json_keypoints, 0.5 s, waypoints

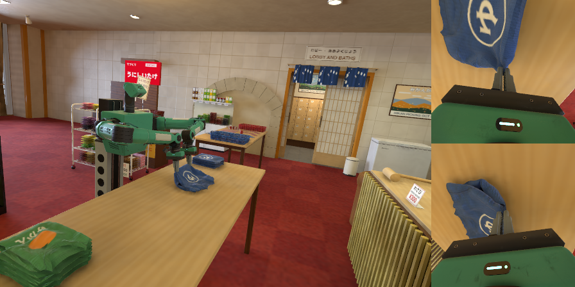R 535 -110 93, 16 0 -99, -99 1 -16, 4. L 538 68 92, 16 0 -99, -99 1 -16, 4. Base. Camera 1246 -1415 593, -33 92 -20, 93 35 10
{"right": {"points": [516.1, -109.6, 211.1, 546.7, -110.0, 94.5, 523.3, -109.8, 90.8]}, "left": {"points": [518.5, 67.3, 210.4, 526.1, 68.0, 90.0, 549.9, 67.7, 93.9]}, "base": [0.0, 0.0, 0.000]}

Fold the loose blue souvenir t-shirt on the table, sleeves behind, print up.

{"right": {"points": [471.6, -108.8, 174.1, 509.0, -109.2, 59.4, 484.0, -109.1, 54.1]}, "left": {"points": [475.2, 67.6, 173.4, 491.2, 67.7, 54.1, 510.8, 67.5, 58.4]}, "base": [0.1, 0.1, 0.000]}
